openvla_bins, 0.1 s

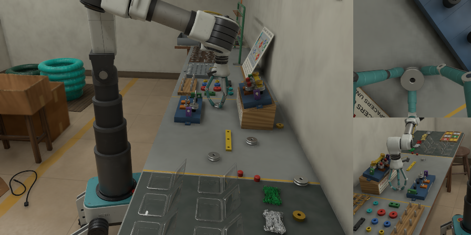R 200 -62 1377, 0 91 42, -25 -41 88, 34, tips 0 -22 198, 20 11 199, -21 12 199. Base. Camera 544, 0 -91 -42

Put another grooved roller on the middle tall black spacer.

119 121 121 128 123 126 28 128 128 128 128 128 128 128 128 128 128 128 128
